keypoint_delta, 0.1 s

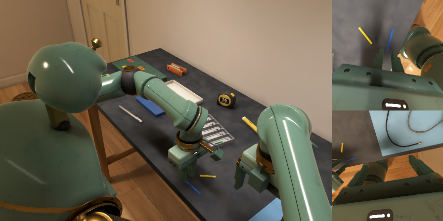R 203 509 370, 0 100 0, 59 0 -81, 110. L 60 626 547, 0 100 -1, -76 0 -65, 22. Camera 659, 0 58 81, 100 0 0

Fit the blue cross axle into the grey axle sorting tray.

R500500500 L500505501499499500500499499
